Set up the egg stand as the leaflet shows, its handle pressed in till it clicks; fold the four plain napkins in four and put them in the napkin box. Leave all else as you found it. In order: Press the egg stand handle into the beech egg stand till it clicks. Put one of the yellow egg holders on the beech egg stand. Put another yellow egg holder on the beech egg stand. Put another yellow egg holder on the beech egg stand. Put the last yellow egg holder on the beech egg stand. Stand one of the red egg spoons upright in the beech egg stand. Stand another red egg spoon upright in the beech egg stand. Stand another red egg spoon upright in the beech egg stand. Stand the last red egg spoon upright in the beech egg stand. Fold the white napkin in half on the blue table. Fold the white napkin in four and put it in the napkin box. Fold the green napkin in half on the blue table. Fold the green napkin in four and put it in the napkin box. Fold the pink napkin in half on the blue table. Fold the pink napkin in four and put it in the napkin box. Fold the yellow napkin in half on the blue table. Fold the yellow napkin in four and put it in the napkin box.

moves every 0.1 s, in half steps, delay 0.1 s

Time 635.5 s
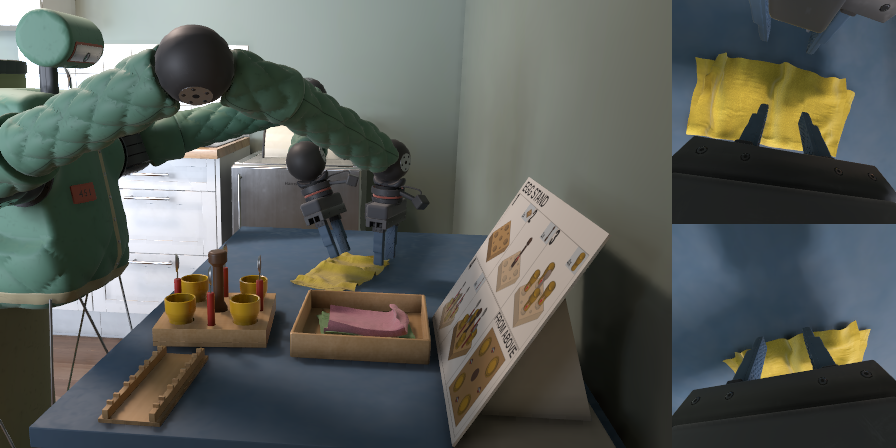C512 R530595581498600502454501411052e447494496 L509594589540589479454500411038e479513722

L535510490491500480497
L534512491492502482500
L531518490492502486500
L523520492494500489500
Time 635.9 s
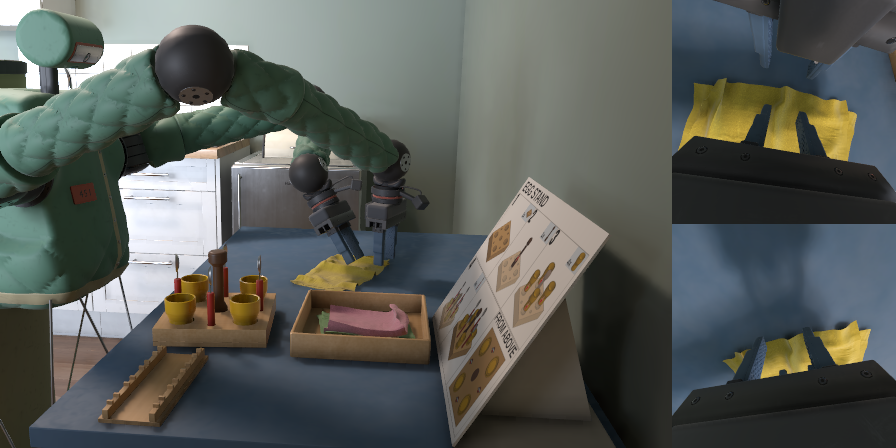C512 R530595581498600502454501411052e446494496 L517598587551581473453500412035e480518722

L514518492
L506514494498500496500e508514486
L503508496
hold
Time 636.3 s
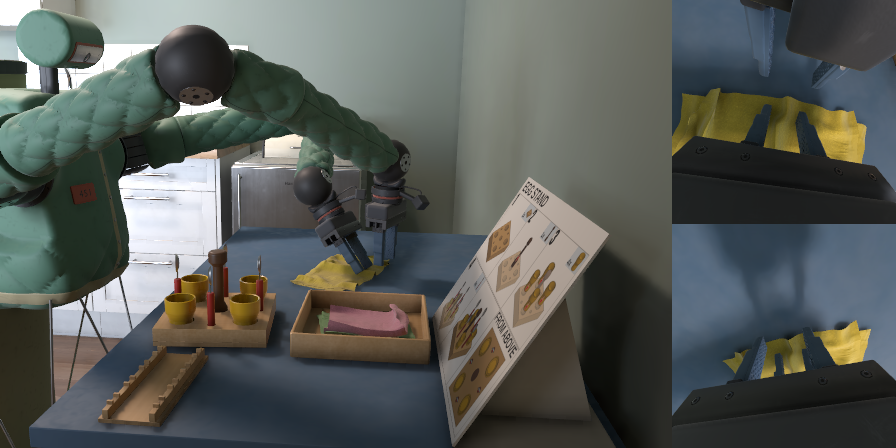C512 R530595581498600502454501411052e446494496 L520602585554579471453500412035e481521721

hold
hold
L497498499500500500495
hold
hold
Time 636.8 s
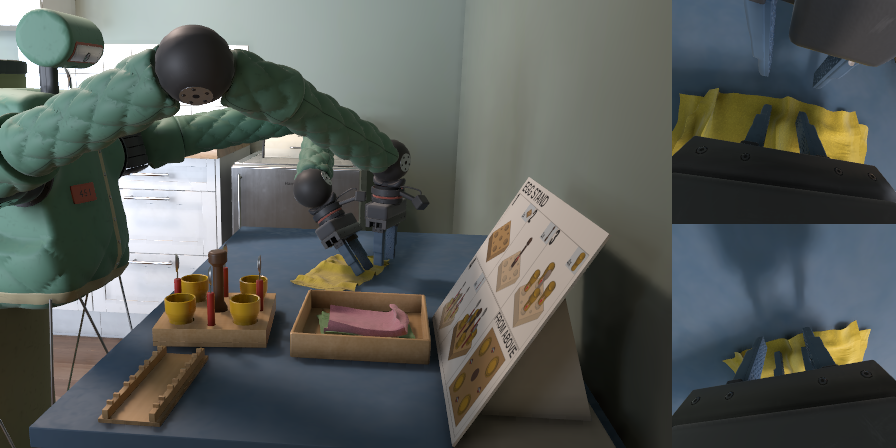C512 R530595581498600502454501411052e447494496 L520603586554579471453500412031e481521721

hold
L497498499502500499490
L497498499502500499490
L499498498500500500504
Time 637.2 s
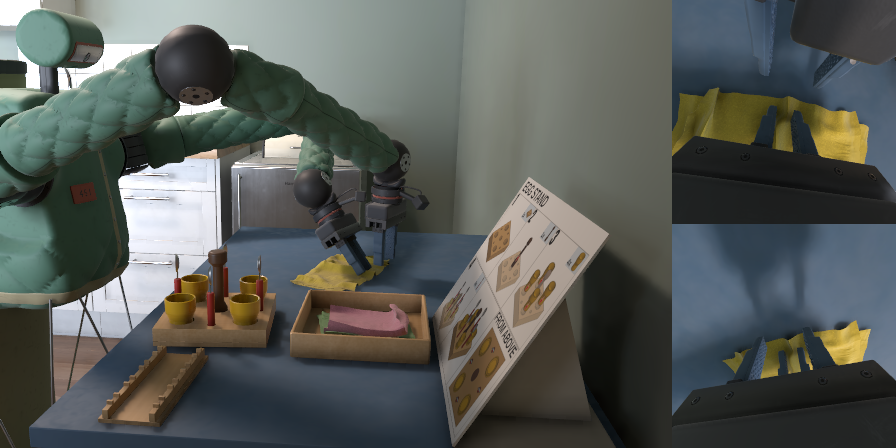C512 R530595581498600502454501411052e447494496 L520603586555579471453500412020e481521721

L499496498
L497496499500500500497
hold
hold
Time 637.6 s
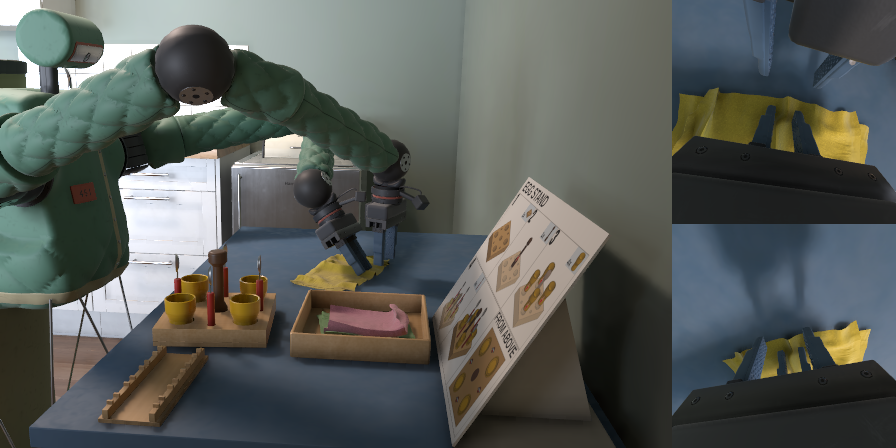C512 R530595581498600502454501411052e447494496 L520603586555579471453500412024e481521721

hold
hold
hold
L497498499500500500494
hold
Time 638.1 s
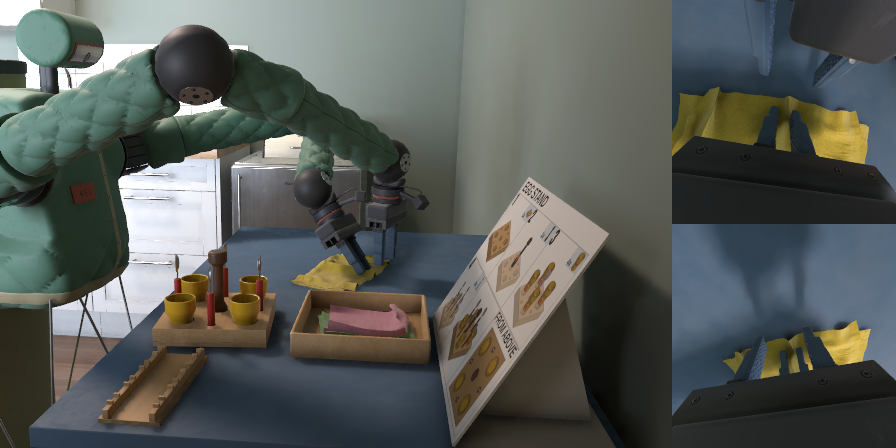C512 R530595581498600502454501411052e447494496 L520603586554579471453500412012e481521721

hold
hold
L499496498500500500494
L499496498500500500494
hold
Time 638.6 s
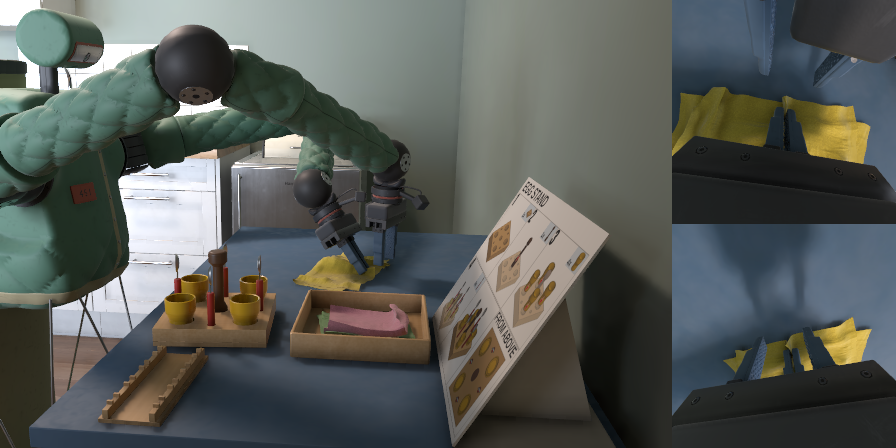C512 R530595581498600502454501411052e447494496 L520603586554579471453500412002e481521721

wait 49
L496496497
L495492498
L494488501
L490484503
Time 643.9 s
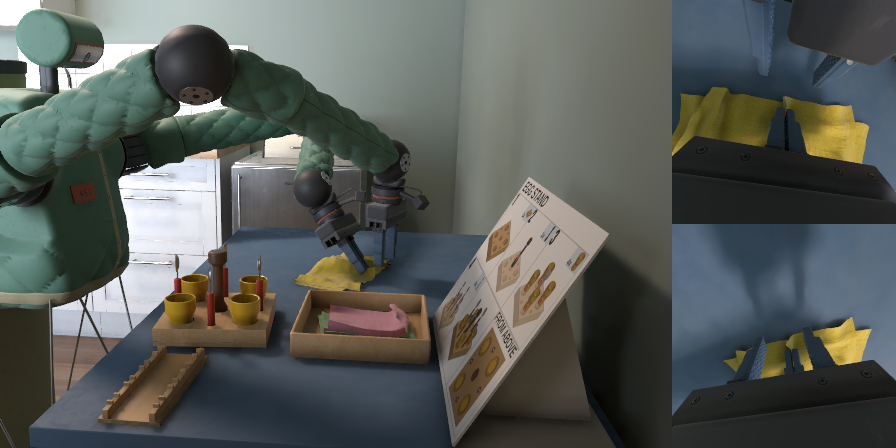C512 R530595581498600502454501411052e447494496 L520602586554579471453500412002e481521722

L486482503502500499500
L484482504
L484486504
L482490508
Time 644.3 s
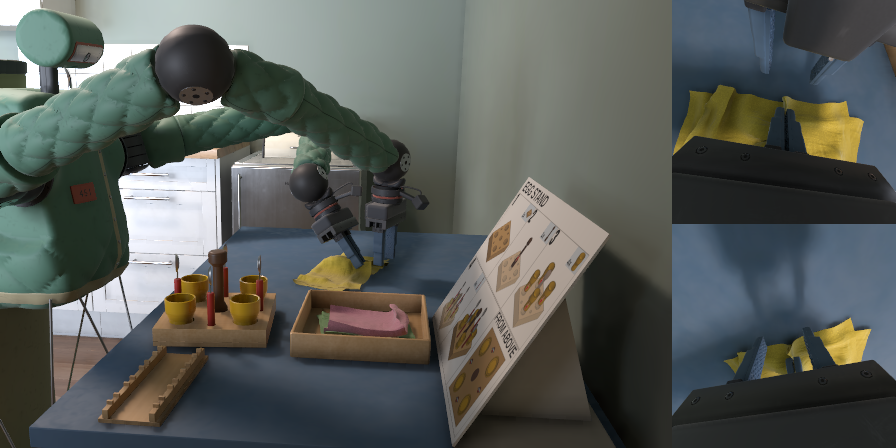C512 R530595581498600502454501411052e447494496 L517599587555579472453501412002e480519723

L480490509
L480490509
L480490509e497498504
L479490507e497496504
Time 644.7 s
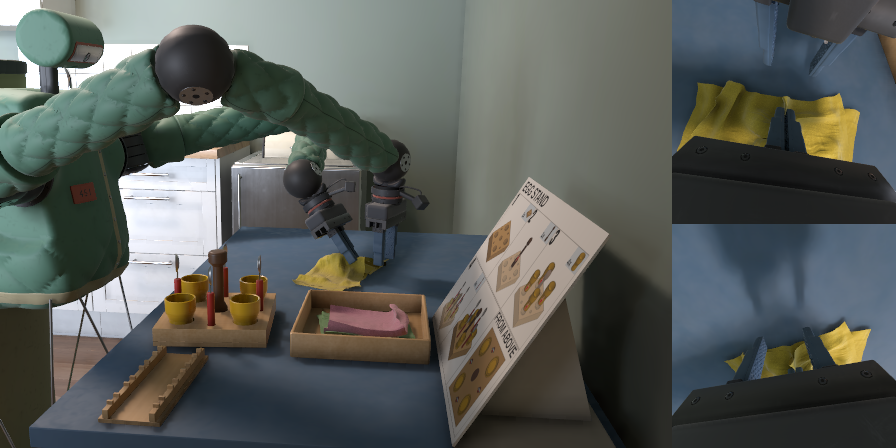C512 R530595581498600502454501411052e447494496 L514597589555579472453501412002e478518725

L481490506
L485490506
L489492504
L491494500
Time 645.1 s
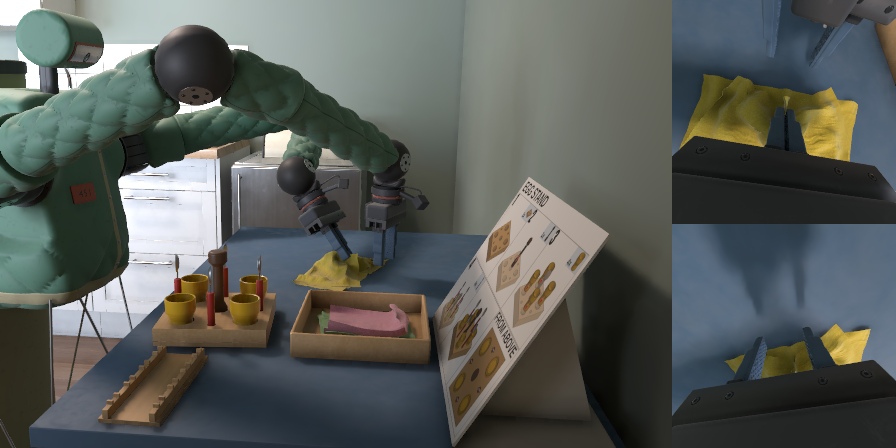C512 R530595581498600502454501411052e447494496 L510596590555579472453500412002e477517727

hold
L497498499
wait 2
R496498500
R492500502497500499500
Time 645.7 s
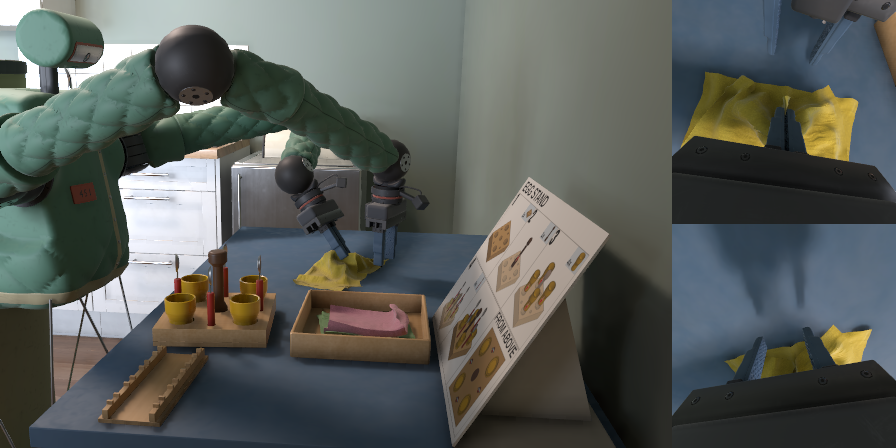C512 R530595581498600502454501411052e447494496 L510596591555579472453500412002e477517727

R488502502
R481504503
R478506505499498498500
R478508505497498499500
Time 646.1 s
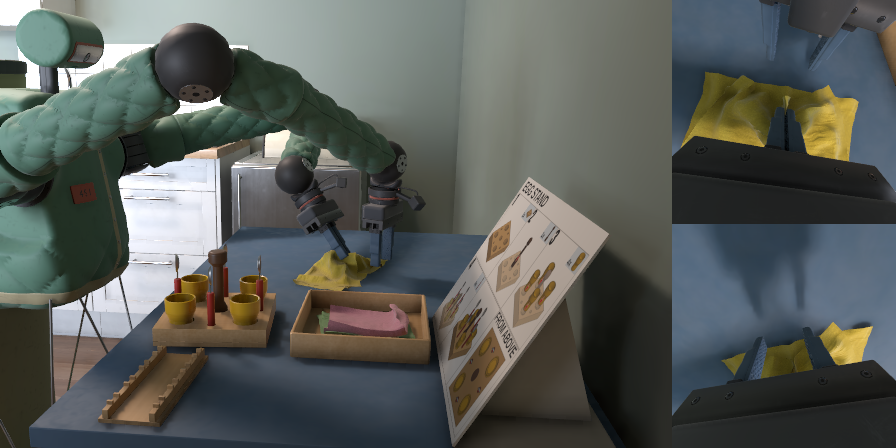C512 R528597582499600501454500411052e446493496 L510596591555579472453500412002e477517727

R476508506e507504512
R474508507497498499500
R479510507
R481514506
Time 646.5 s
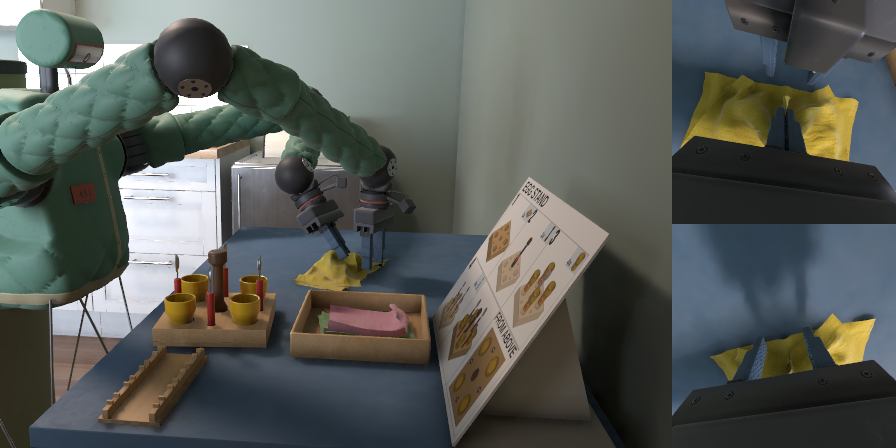C512 R523599584500600499455499411052e446491498 L510596591555579472453500412002e477517727

R488518502
R494516501
R496510500
R496504500
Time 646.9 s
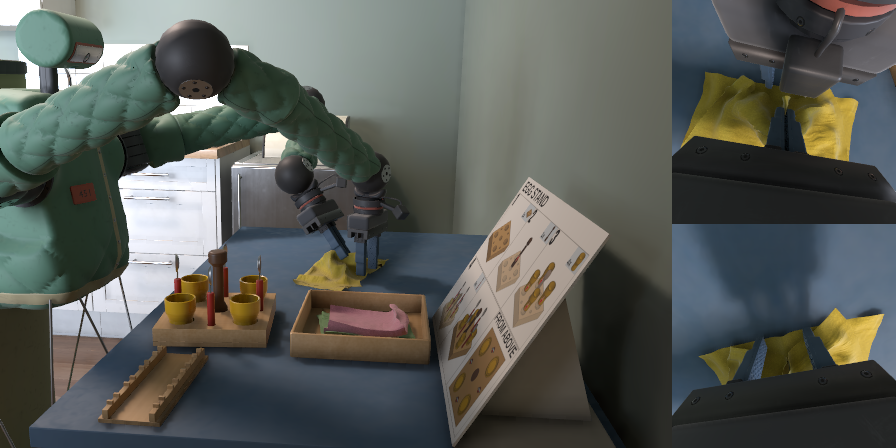C512 R521603584499600499455499411052e447493498 L510596591555579472453501412002e477517727

hold
R497498499
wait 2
R499498498
R497502499
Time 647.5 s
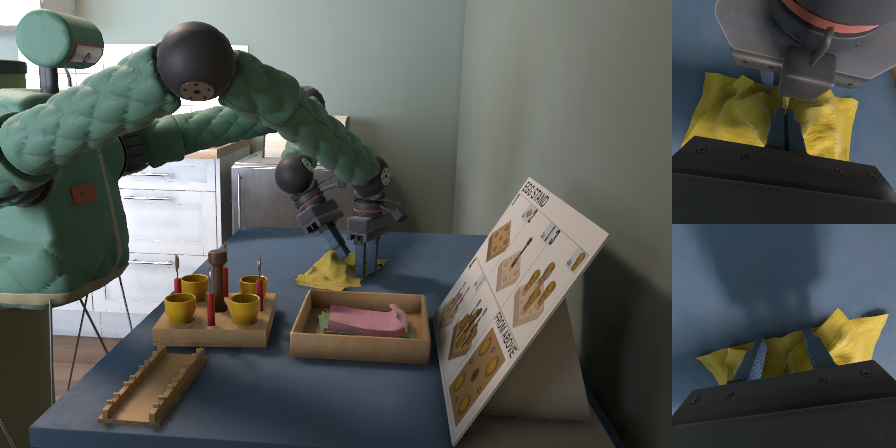C512 R521604585499600499455499411052e447493498 L510596591555579472453500412002e477517727

R497504499
R497504499
R499502498500500500497
R498504496500500500496
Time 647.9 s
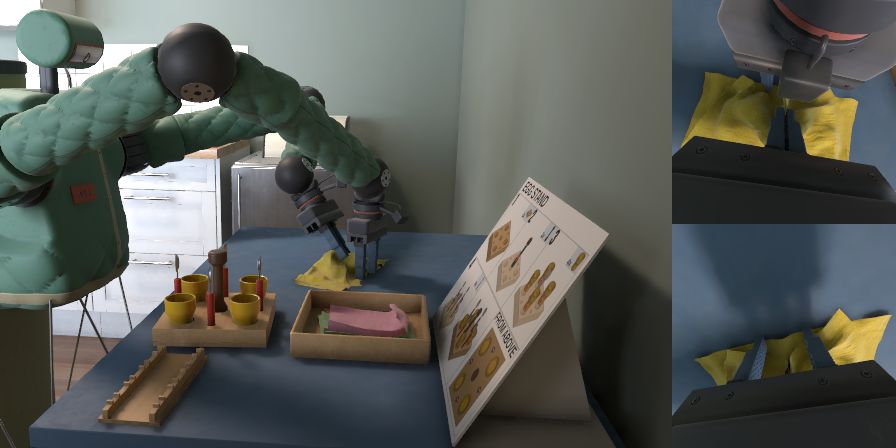C512 R521605585499600499455499411049e447493498 L510596591555579472453501412002e477517727

hold
hold
hold
hold
R496504497500500500490
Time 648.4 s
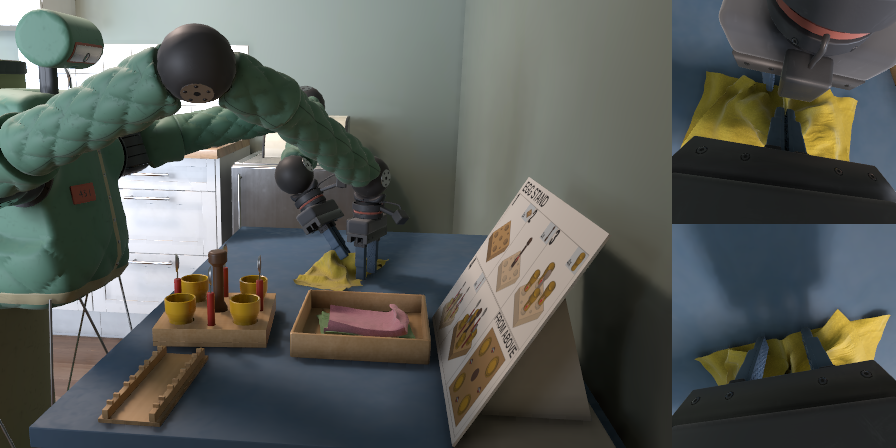C512 R521605585499600499455499411048e447494498 L510596591555579472453501412002e477518727

R496504497499500498490
R497504499499500498503
hold
R497504499500500500490
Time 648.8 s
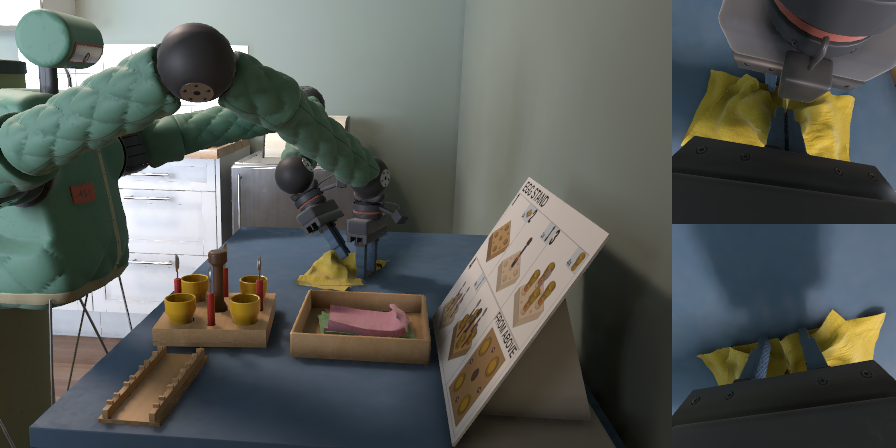C512 R521605585500600499455499411041e447493498 L510596591555579472453501412002e477518727

R496504497500500500490
R496502497500500500490
hold
R497504499500500500503
hold
R497504499500500500494
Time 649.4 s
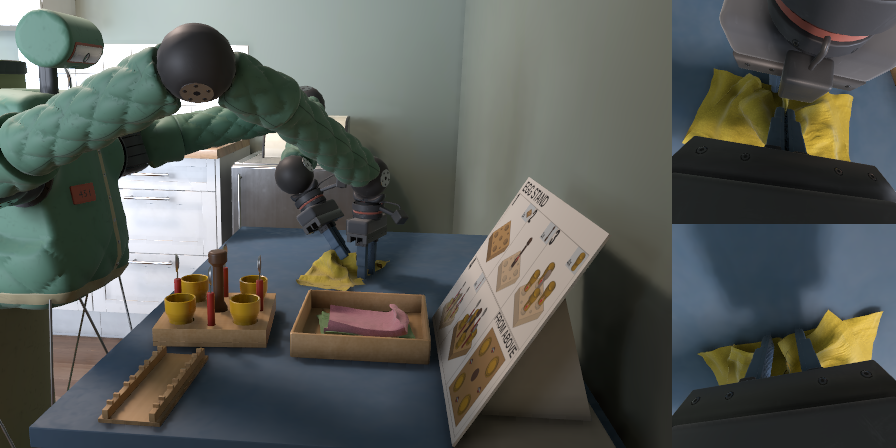C512 R521605585500600499455499411031e447494498 L510596591555579472453501412002e477518727

hold
R497502499500500500490
hold
R499504498500500500494
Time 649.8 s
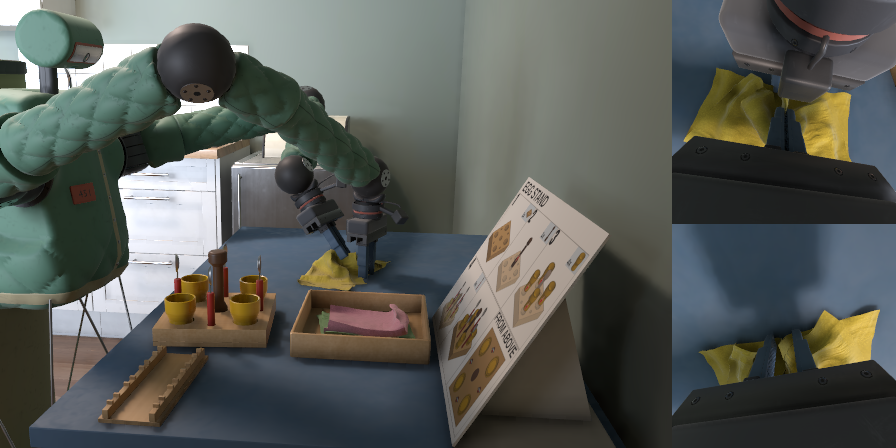C512 R521605585500600499455499411024e447494498 L510596591555579472453500412002e477518727

hold
hold
hold
R496504497499500498493
hold
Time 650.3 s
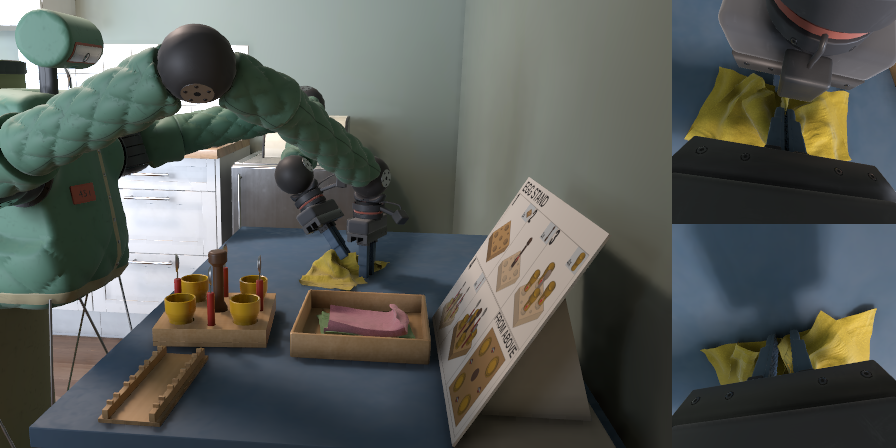C512 R521605585499600499455499411012e447494498 L510596591555579472453501412002e477518727

R497504499500500500500
hold
R497502499500500500494
R497502499500500500494
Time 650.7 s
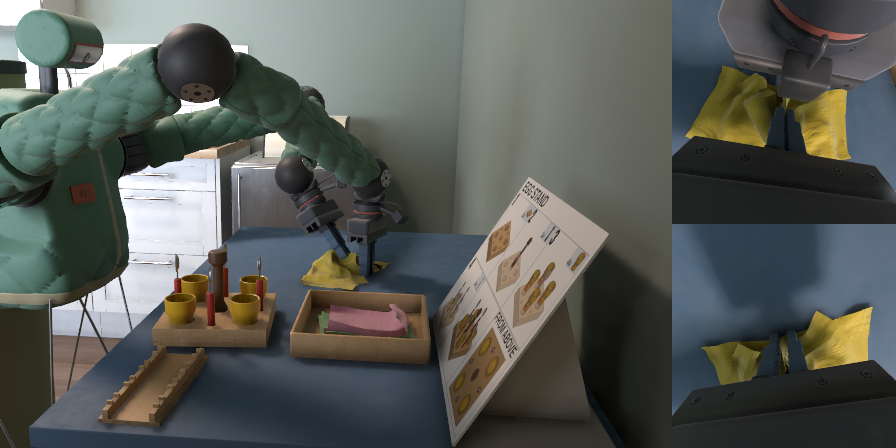C512 R521605585499600499455499411003e447494498 L510596591555579472453501412002e477518727

hold
R496504497
hold
hold
hold
hold
hold
hold
hold
hold
hold
hold
R497502499
hold
R496504497
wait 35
L497496499500500500514
hold
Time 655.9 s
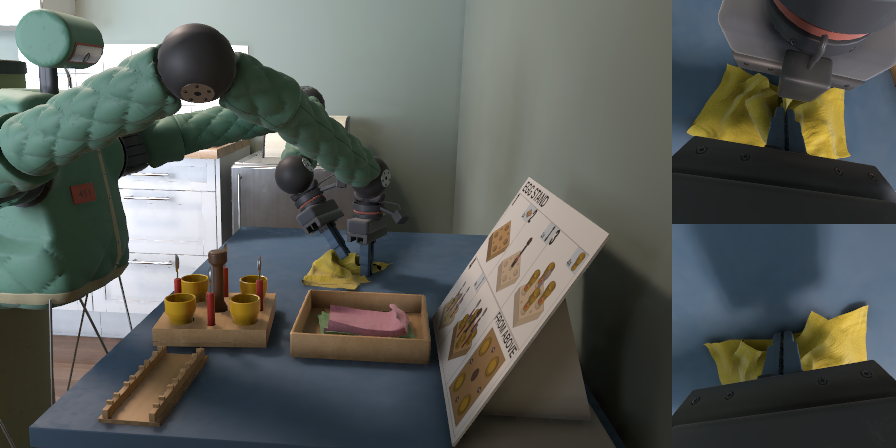C512 R521605585499600499455499411003e447494498 L510596591555579472453500412002e477518727

hold
L499498498
L496498497
L493496499501500502500
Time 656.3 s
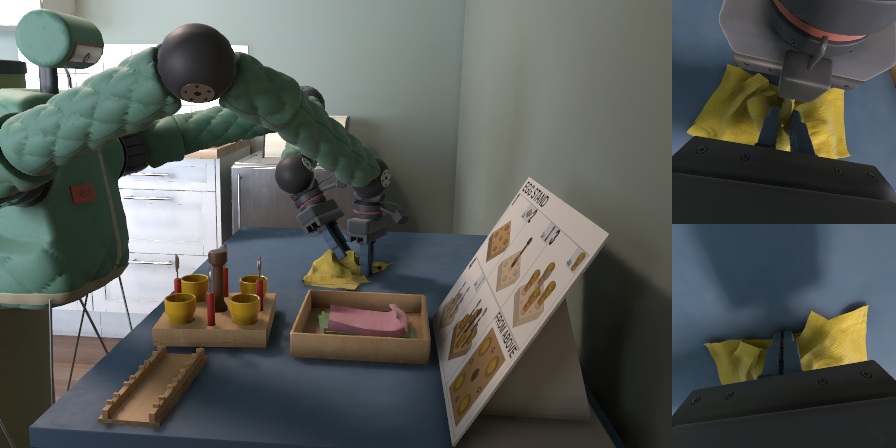C512 R521605585499600499455499411003e447494498 L510596591555579472453500412016e477518727

L489492501503500505512
L487488505506498511500
L482488508506498515508
L479490507507500517500e499486494
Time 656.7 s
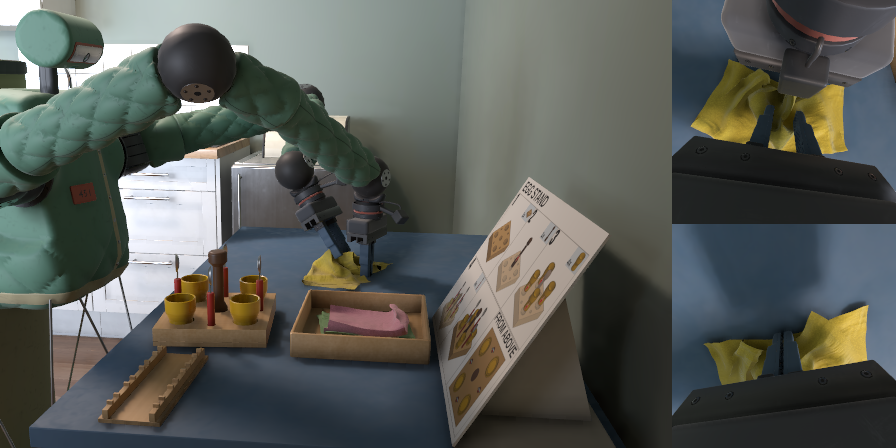C512 R521605585499600499455499411003e447494498 L507594592549583474454500411036e476515727

R497502499 L479494507509500516503e501486490
L481496506510500518500e503490489
L481500506510500518504
L483498507509500516500
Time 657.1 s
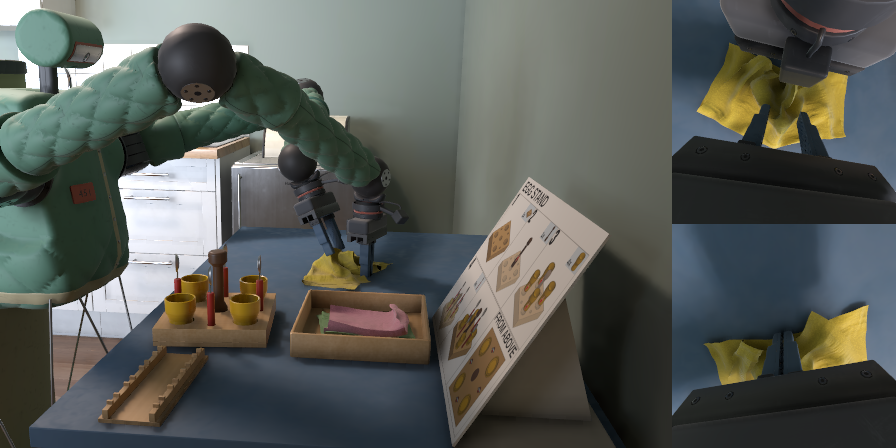C512 R521605585499600499455498411003e447494498 L503594593538590480454500411043e476512726

L482498508510500518503
L482498508510500518500
L482498508510500518503
L483498507510500518500
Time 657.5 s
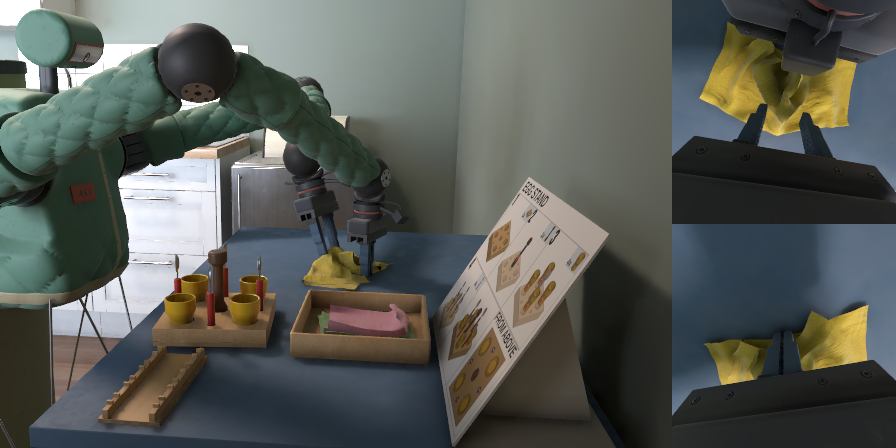C512 R521605585499600499455498411003e447493498 L499594596524596487454500411049e476511725

L483496507509500516500
L482496505508500514500e506500490
L486496503506500511503e506502490
L492498502504500507500e506504490
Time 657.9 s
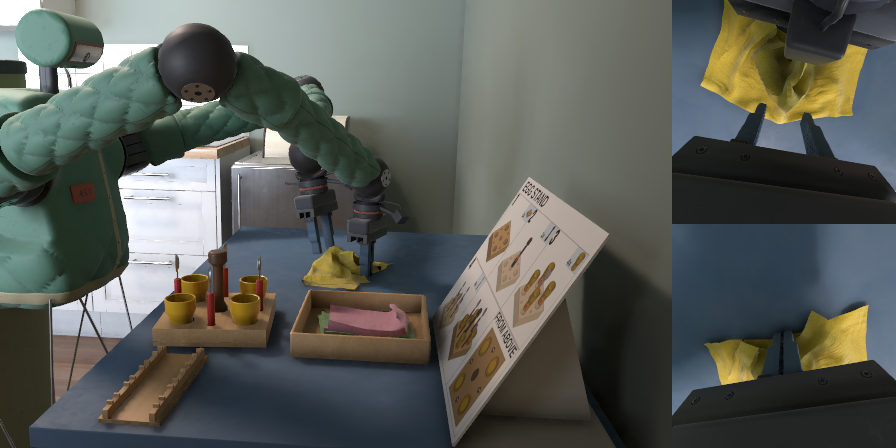C512 R521605585499600499455498411003e447493498 L497594597516598491454500411052e477510723

hold
L497498499501500502500
hold
hold
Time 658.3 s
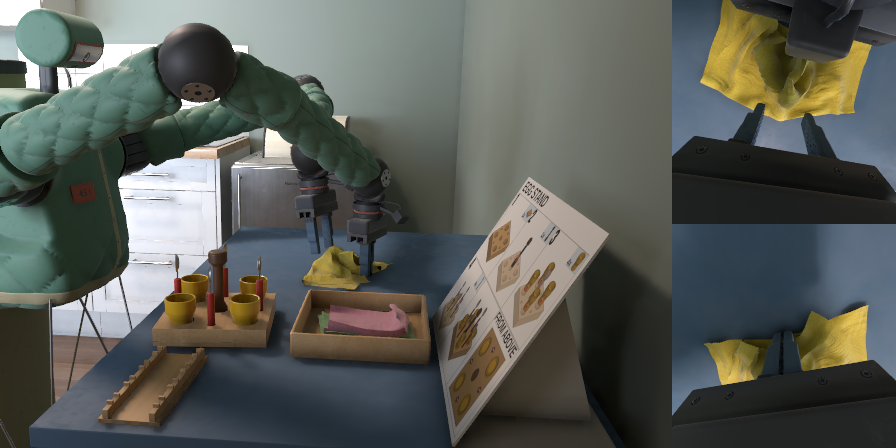C512 R521605585499600499455498411003e447493498 L496594597514599492454500411052e477509723

L497500499
L497504499
L499510498
L499514498
L499520498498502501500
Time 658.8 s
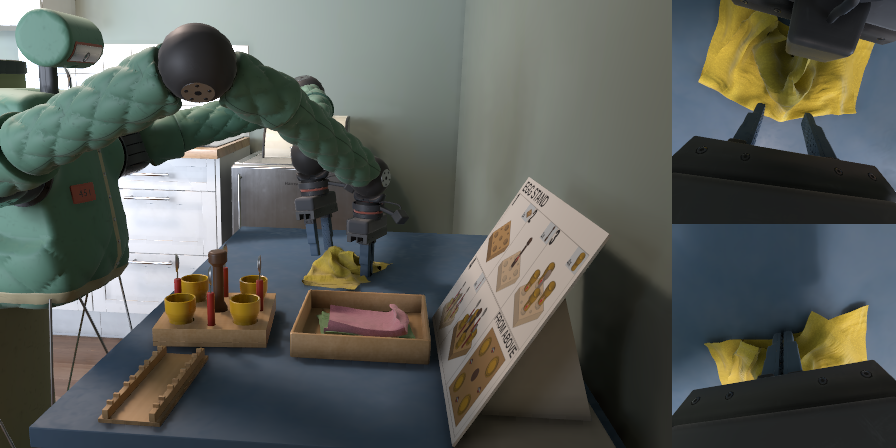C512 R521605585499600499455498411003e447493498 L497596597514599492454500411052e477511723

L499522498
L500522500
L497520499
L497512499
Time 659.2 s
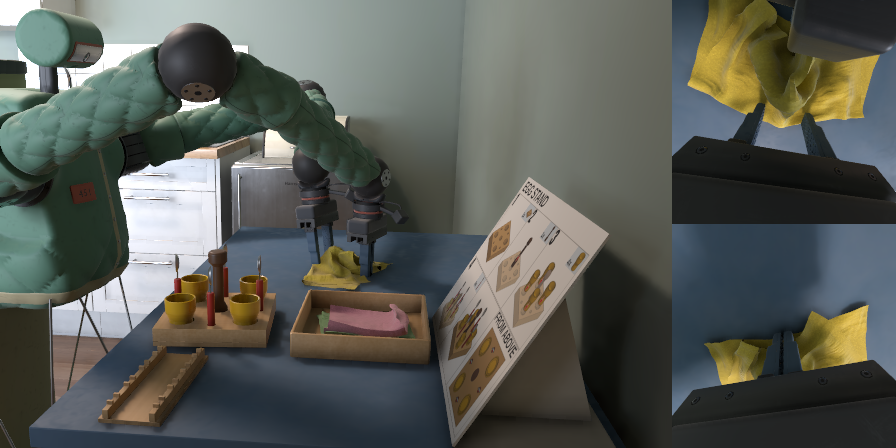C512 R521605585499600499455498411003e447493499 L497601597513599491453499412052e478514723

L499506498
hold
hold
hold
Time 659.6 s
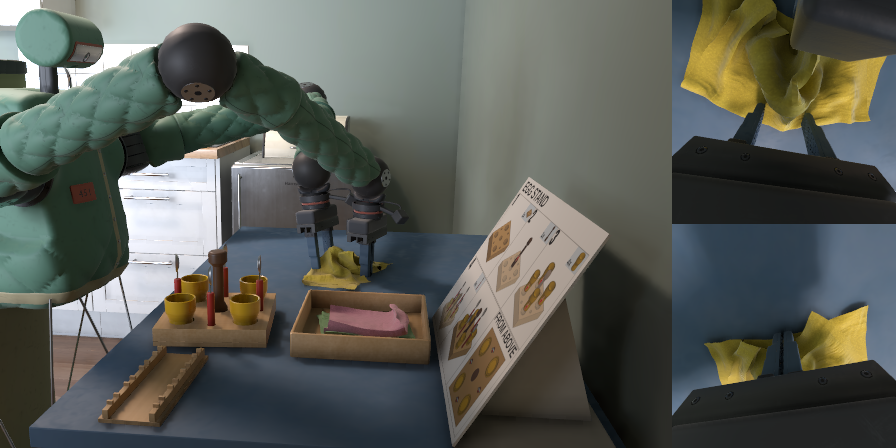C512 R521605585499600499455498411003e447493498 L497603597513599491453499412052e479515723

L497500499
L497502499
L497502499
L499502498
L499504498
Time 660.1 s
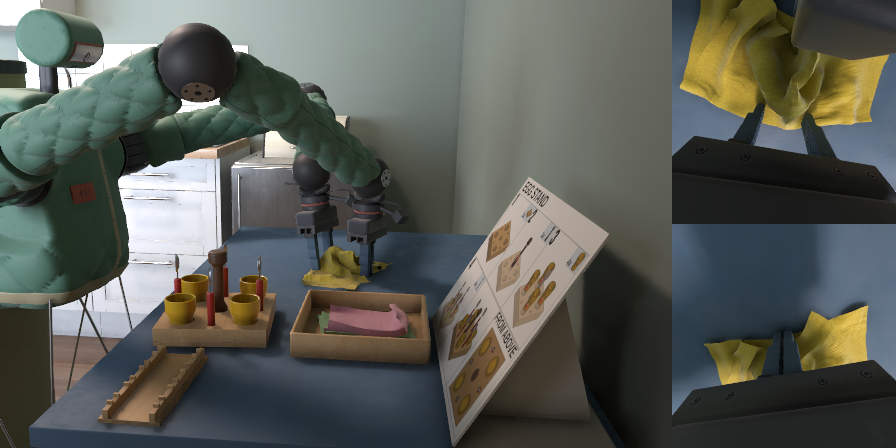C512 R521605585499600499455498411002e447493498 L497604597513599491453499412052e479515723

L499504498
L499504498
hold
hold
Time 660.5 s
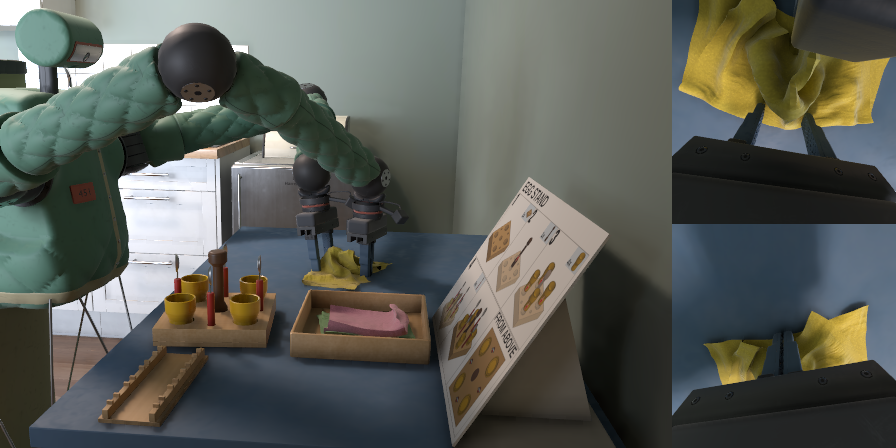C512 R521605585499600499455498411002e447493499 L497604597513599492453499412052e479516722

hold
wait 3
L498504496502500499500
L496502497
hold
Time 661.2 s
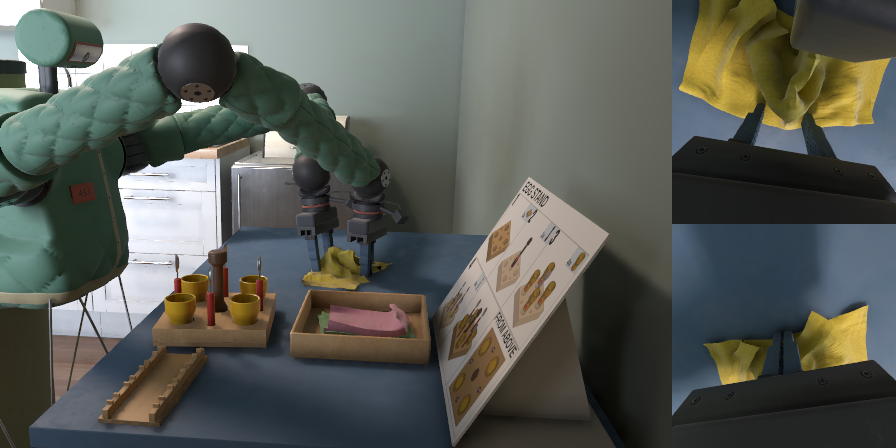C512 R521605585499600499455498411003e447494499 L497604597514599493453500412052e479515721

hold
L497504499
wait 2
L497504499500500500490
L497504499500500500490
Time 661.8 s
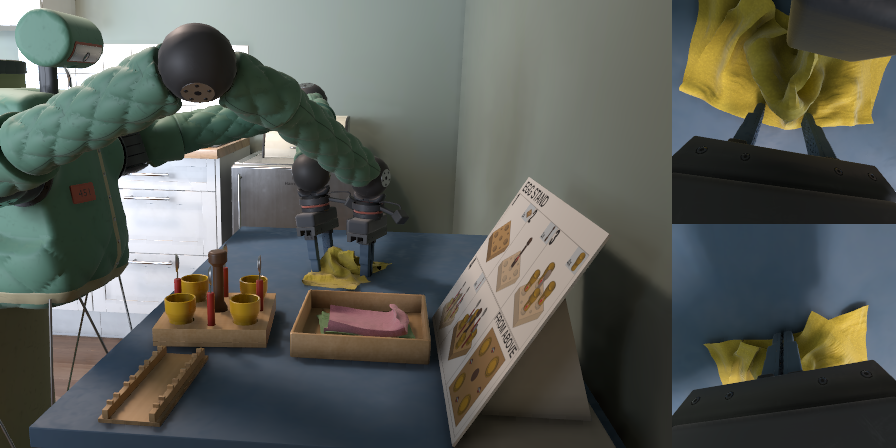C512 R521605585499600499455498411002e447493499 L497604597514599493453500412052e479515722

L497502499502500499490
L497504499502500499490
hold
hold
L500504500500500500492
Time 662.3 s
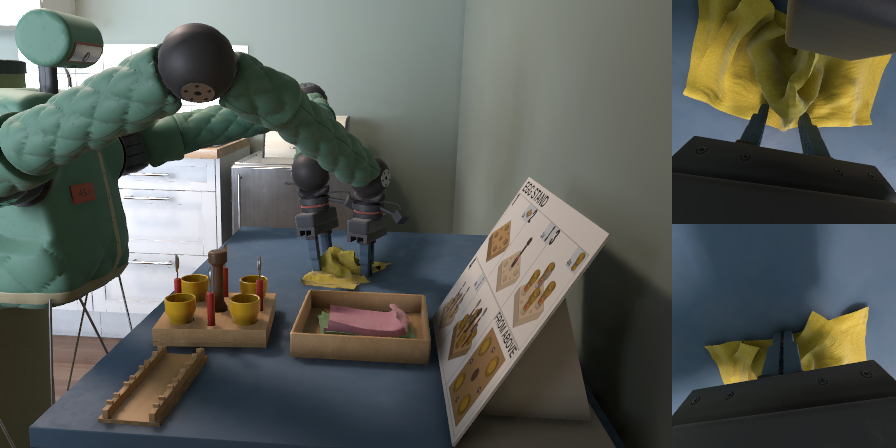C512 R521605585499600499455498411002e447493499 L497604597514599493453500412041e479515722

hold
L498502501
hold
L497504499500500500492
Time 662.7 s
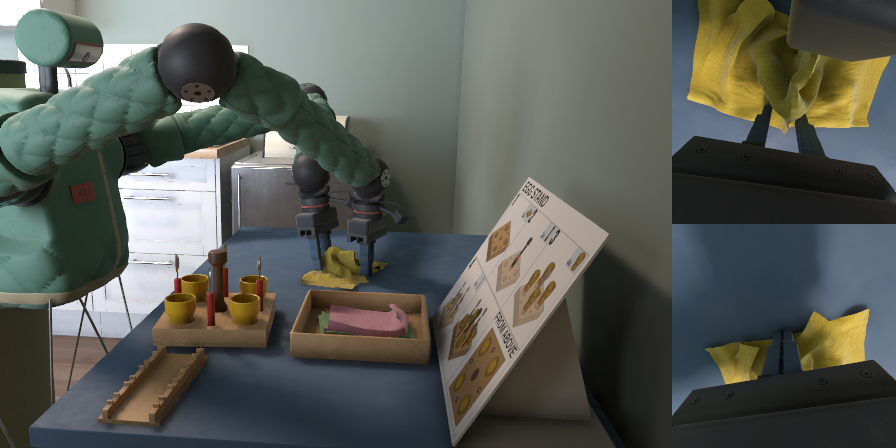C512 R521605585499600499455498411003e447493499 L497604597514599493453500412033e479515722

hold
hold
hold
L497504499502500499493
hold
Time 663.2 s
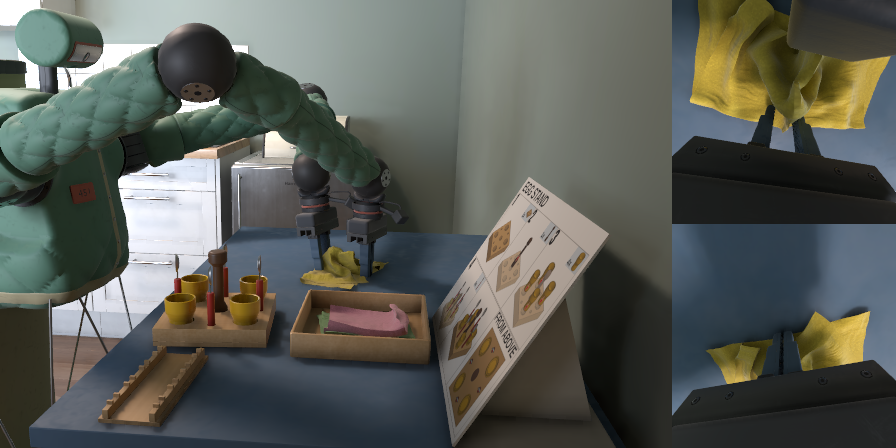C512 R521605585499600499455498411002e447493499 L497604597514599493453500412019e479515722

hold
hold
L498504501500500500493
hold
